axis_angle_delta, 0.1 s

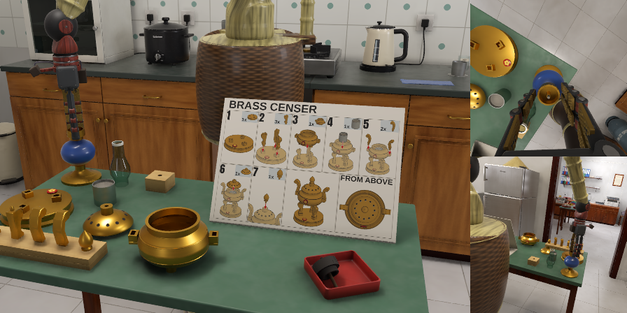R 427 -470 150, 0 1 -100, -94 -35 0, 58. Camera 1680 58 551, -93 -6 -35, -7 100 0

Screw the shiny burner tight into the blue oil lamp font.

position: 0.0 0.1 0.0; rotation: 0.01 0.01 1.00 7.0
